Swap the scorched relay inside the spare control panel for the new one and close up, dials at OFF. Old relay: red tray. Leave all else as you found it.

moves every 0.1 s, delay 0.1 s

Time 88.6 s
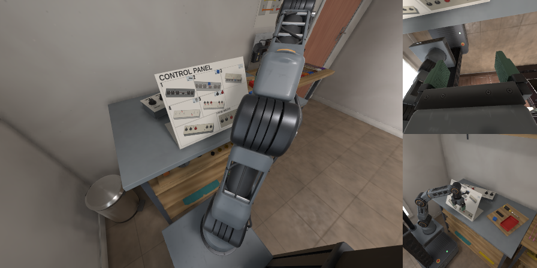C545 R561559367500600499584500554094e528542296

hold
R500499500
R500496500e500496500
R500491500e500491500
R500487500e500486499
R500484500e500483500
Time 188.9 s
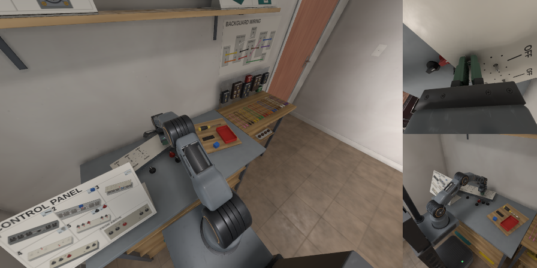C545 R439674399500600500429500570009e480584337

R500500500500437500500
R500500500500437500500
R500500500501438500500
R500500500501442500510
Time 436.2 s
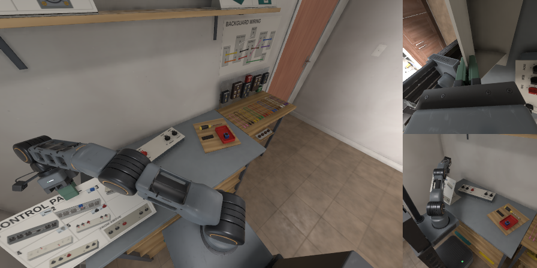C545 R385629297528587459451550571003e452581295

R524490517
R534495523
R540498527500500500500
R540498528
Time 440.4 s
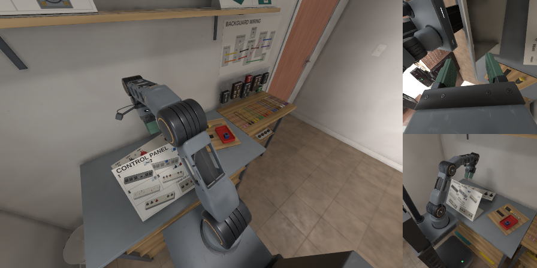C545 R447604358528587459451549571060e488555314

R500500500
hold
hold
hold
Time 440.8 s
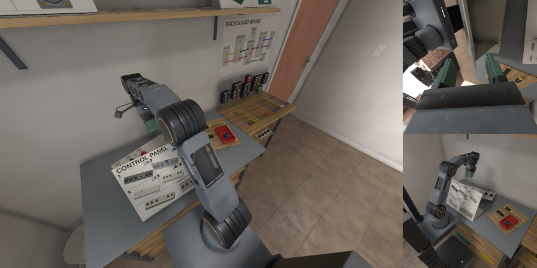C545 R447604358528587459451550571060e488555314

hold
hold
hold
hold
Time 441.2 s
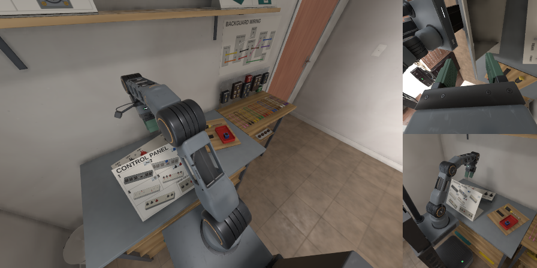C545 R447604358528587459451550571060e488555314

done
